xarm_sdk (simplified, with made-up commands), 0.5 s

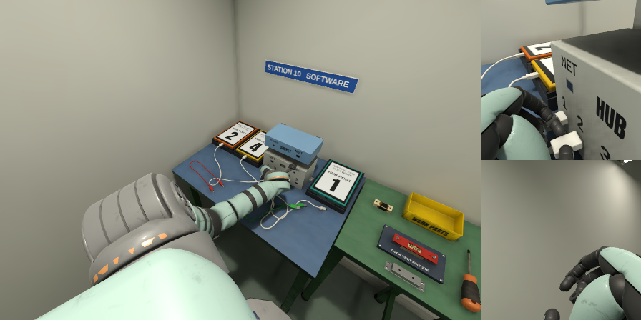R 473 -218 258, 77 34 -53, 61 -63 48, 14, tips 14 21 91, 14 58 91, 5 36 63. L 500 494 28, 62 17 -76, 22 -98 -4, 5, tips 13 -26 91, 15 -50 92, 6 -38 53. Base. Head 55 42. Camera 60 69 672, 40 62 -68, 82 -57 -3
right.set_servo_cartesian([472.9, -217.8, 258.0, 138.0, -44.0, 76.1])
right.set_gripper_position(144)
right.move_thumb(14.3, 20.8, 90.6)
right.move_index(14.3, 57.7, 91.2)
right.move_middle(5.3, 36.5, 62.5)
left.set_servo_cartesian([499.5, 493.8, 28.2, -176.8, -40.0, 10.4])
left.set_gripper_position(56)
left.move_thumb(12.6, -26.2, 90.9)
left.move_index(15.5, -50.4, 92.1)
left.move_middle(5.6, -37.9, 52.9)
base.move(0.0, 0.0, 0.0)
head.move(55.4, 41.5)

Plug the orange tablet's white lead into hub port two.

right.set_servo_cartesian([474.2, -218.0, 257.4, 138.1, -43.9, 76.1])
right.set_gripper_position(143)
right.move_thumb(14.3, 21.0, 90.5)
right.move_middle(5.5, 36.6, 62.0)
left.set_servo_cartesian([493.8, 491.4, 25.5, -177.9, -39.5, 12.1])
left.set_gripper_position(147)
left.move_thumb(12.7, -21.4, 90.9)
left.move_index(13.9, -58.2, 91.5)
left.move_middle(5.6, -37.4, 56.9)
base.move(0.0, 0.1, 0.0)
head.move(55.3, 41.6)
